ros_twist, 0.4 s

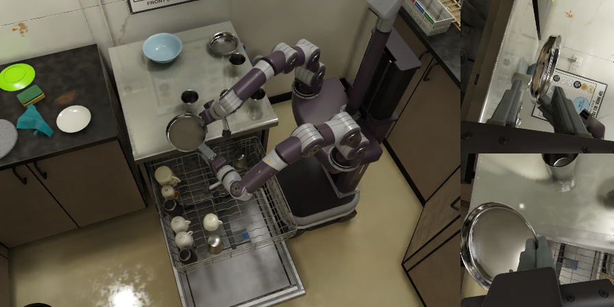R 566 -50 984, 35 -39 -85, -91 -35 -22, 5. L 600 68 964, 33 -93 -16, 13 -12 98, 44. Base. Camera 753 857 2241, -16 -50 -85, -95 31 0

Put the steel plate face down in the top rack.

right_twist: {linear: {x: 0.000, y: 0.000, z: 0.000}, angular: {x: 0.00, y: 0.00, z: 0.00}}
right_gripper: {position: 0.000}
left_twist: {linear: {x: 0.041, y: -0.120, z: -0.025}, angular: {x: -0.01, y: -0.02, z: 0.02}}
left_gripper: {position: 0.044}
cmd_vel: {linear: {x: 0.000, y: 0.000}, angular: {z: 0.000}}
